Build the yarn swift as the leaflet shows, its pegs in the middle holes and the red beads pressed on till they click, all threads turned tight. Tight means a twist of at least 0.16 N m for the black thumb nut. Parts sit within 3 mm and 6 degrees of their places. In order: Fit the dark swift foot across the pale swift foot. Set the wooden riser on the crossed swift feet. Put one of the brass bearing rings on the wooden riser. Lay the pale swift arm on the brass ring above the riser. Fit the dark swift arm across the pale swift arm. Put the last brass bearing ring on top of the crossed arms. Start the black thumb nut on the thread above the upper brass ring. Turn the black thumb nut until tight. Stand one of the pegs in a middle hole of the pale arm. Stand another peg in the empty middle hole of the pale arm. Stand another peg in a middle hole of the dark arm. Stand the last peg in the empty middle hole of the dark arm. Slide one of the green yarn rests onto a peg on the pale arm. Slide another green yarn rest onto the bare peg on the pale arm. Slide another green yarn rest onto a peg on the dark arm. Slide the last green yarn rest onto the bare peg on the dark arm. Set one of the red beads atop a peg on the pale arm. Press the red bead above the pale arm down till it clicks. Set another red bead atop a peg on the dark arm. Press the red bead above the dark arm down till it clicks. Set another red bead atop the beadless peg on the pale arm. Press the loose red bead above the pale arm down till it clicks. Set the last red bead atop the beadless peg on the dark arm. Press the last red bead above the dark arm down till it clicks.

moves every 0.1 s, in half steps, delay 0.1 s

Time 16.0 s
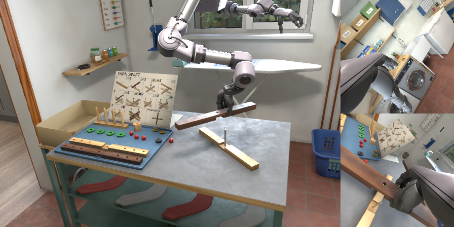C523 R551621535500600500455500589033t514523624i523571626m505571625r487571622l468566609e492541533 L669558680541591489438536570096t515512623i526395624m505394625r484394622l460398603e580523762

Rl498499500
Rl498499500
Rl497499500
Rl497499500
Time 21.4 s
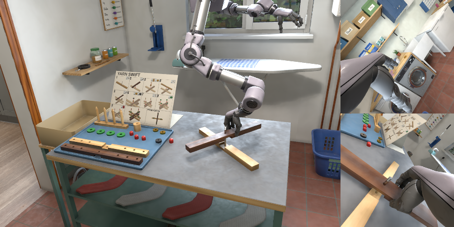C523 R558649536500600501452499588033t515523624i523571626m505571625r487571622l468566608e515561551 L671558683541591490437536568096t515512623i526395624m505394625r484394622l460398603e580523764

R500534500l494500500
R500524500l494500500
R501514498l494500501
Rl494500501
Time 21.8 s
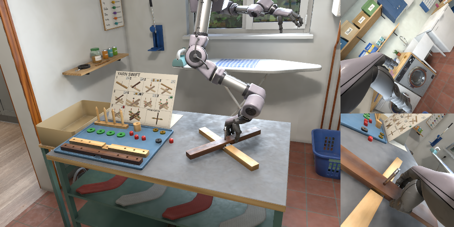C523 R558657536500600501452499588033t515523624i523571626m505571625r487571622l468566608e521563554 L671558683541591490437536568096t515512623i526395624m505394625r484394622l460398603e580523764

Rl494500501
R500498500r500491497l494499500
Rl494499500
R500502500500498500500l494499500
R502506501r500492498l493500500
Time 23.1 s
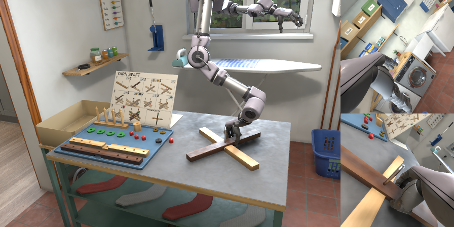C523 R558660535500600501452499588033t515523624i523571625m505571625r487571622l468567608e523564554 L671558683541591490437536568096t515512623i526395624m505394625r484394622l460398603e580523764

R499512502499498502500l493500500
Rl493500501
Rl493500501
Rl493499500
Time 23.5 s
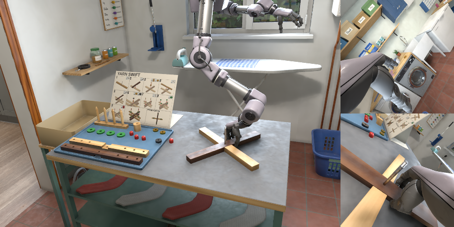C523 R558662536500600501452499588033t515523624i523571625m505571625r487571622l468568608e525565555 L671558683541591490437536568096t515512623i526395624m505394625r484394622l460398603e580523764

R500500500501500498500t506548477i498473490m500484493r500493498l496499500
Rt502523494i499487497m500492498r500497499l497499500
R500500500500500500500t500499500i500500501m500500501r500501500
Ri500501500m500501500l500501500
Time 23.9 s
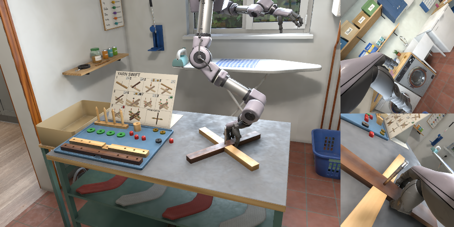C523 R558662536501600501452499588034t515522624i523571626m505571625r487571622l468568609e525564555 L671558683541591490437536568096t515512623i526395624m505394625r484394622l460398603e580523764

Rr500501500
Rt500501499i500501499m500501499r500501500l500502500
Rt500500499i500502500m500502500r500502500l499503500
Rt500496500i501505500m500506500r500505500l499506500
Rt500492500i501508500m500508500r499508500l498508501
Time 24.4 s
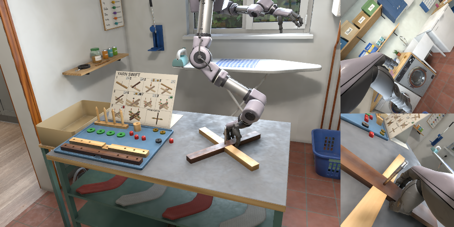C523 R558662536500600501452499588040t515519624i523574626m505574625r487574622l467571609e525564555 L671558683541591490437536568096t515512623i526395624m505394625r484394622l460398603e580523764

Ri501508500m500508500r499508500l498509501
Rt500496500i500504500m500504500
Rt500500501i500500499m500501500r500501500
Ri500498500m500498500r500499500
R500482500r500498500
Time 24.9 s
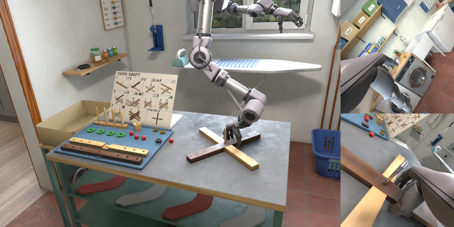C523 R558662536500600501452499588055t515512624i524582625m505582625r486582622l465581610e525564555 L671558683541591490437536568096t515512623i526395624m505394625r484394622l460398603e580523764

R501456498
R499426497
R499404497
R498390499
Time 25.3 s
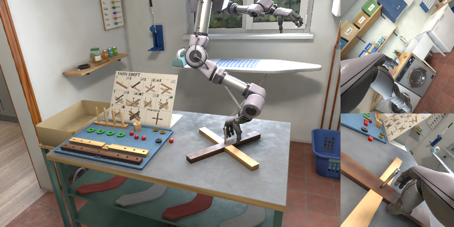C523 R558654535500600501452500588052t515513625i524580626m505581626r486581622l465581610e518562553 L671558683541591490437536568096t515512623i526395624m505394625r484394622l460398603e580523764

R501388498
R500402500
R500422500
R499454502
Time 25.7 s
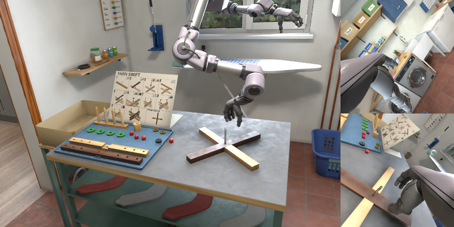C523 R558632535501600500452500588052t515513625i524580626m505581626r486581622l465581610e505552542 L671558683541591490437536568096t515512623i526395624m505394625r484394622l460398603e580523764

hold
hold
R500500500
hold
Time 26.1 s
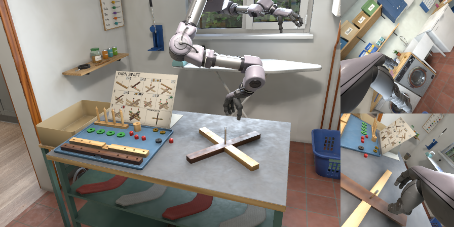C523 R558626535500600501452500588052t515513625i524580626m505581626r486581622l465581610e503548538 L671558683541591490437536568096t515512623i526395624m505394625r484394622l460398603e580523764

R500500500t500499500i500502500
Rt500492500i501509501m500505500r501491497l501497500
Rt500483500i502518501m500514501r502470483l504478496
Rt500479498i502518499m500521500r503463463l508460478
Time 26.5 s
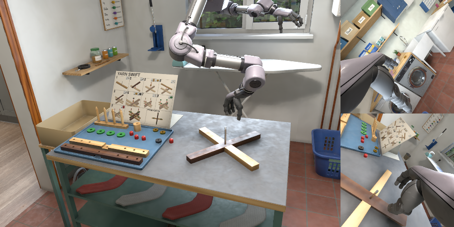C523 R558626535500600501452499588057t515511625i524584626m505582626r486578621l465580610e503548538 L671558683541591490437536568096t515512623i526395624m505394625r484394622l460398603e580523764

Rt501483498i501514497m500519499r501473452l507464460
Rr500490465l503482458
Rt500496499
Rr500501495l500500492
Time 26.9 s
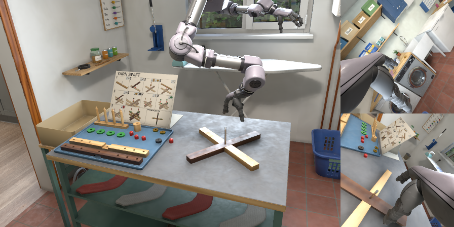C523 R558626535500600501452499588096t515488623i525601626m505605625r489539571l473537570e503548538 L671558683541591490437536568096t515512623i526395624m505394625r484394622l460398603e580523764

Rm500501500l500501497
Rl500501498
hold
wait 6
B497500496
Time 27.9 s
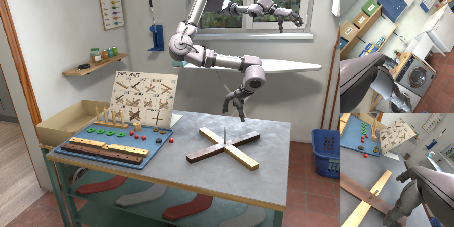C523 R558626535500600501452499588096t515488623i526602626m505606625r489540566l473538560e503548538 L671558683541591490437536568096t515512623i526395624m505394625r484394622l460398603e580523764

B489499486
B476499471
B463499455
B453500441
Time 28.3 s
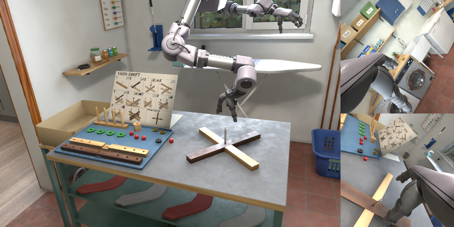C523 R547626536500600501457500590096t515488623i526602626m505606625r489540566l473538560e495548540 L667557678541591488441536572096t515512623i526395624m505394625r484394622l460398603e580523764

B446500432
B442501426
B442501427
B444500430
